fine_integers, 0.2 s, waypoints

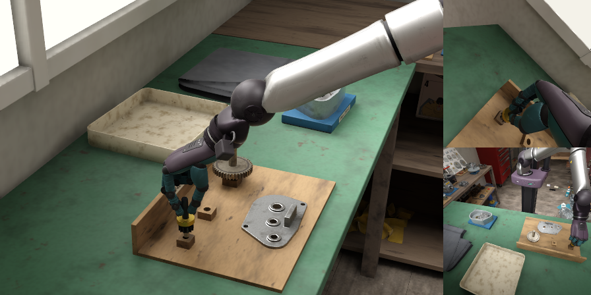R 509 490 90, 0 0 -100, 94 33 0, 4, tips 15 36 124, 24 55 126, 6 55 126, -10 41 61, -21 40 55. Camera -77 1358 770, 45 -76 -47, -86 -51 1
50927,49022,8986,-18186,-25609,-14,408,1509,3565,12442,2405,5460,12612,644,5487,12559,-974,4092,6104,-2122,3996,5536

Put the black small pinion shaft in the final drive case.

50929,49066,11280,-18283,-25552,-66,42,1590,4207,12271,2313,5097,12495,624,5180,12429,-982,4110,6111,-2090,3995,5533
